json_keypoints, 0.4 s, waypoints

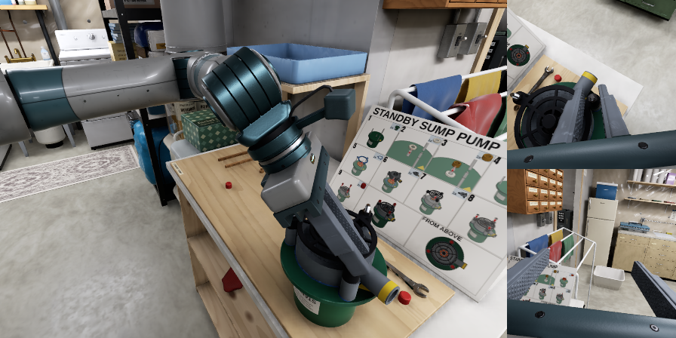R 520 -382 537, 98 19 -7, 18 -98 -3, 128. L 542 -149 212, 40 -45 -80, -75 -66 0, 23. Base. Camera 298 -293 491, 44 74 -50, 86 -52 -1
{"right": {"points": [402.3, -404.0, 545.3, 506.2, -308.9, 539.1, 533.5, -454.3, 534.3]}, "left": {"points": [493.8, -94.9, 307.9, 525.6, -162.8, 211.8, 557.8, -134.5, 212.0]}, "base": [0.0, 0.0, 0.000]}

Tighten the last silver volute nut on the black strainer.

{"right": {"points": [402.4, -404.2, 545.1, 506.4, -309.2, 538.8, 533.6, -454.6, 534.0]}, "left": {"points": [497.9, -120.9, 319.3, 532.1, -168.0, 212.3, 554.9, -131.7, 212.1]}, "base": [0.0, -0.1, -0.001]}
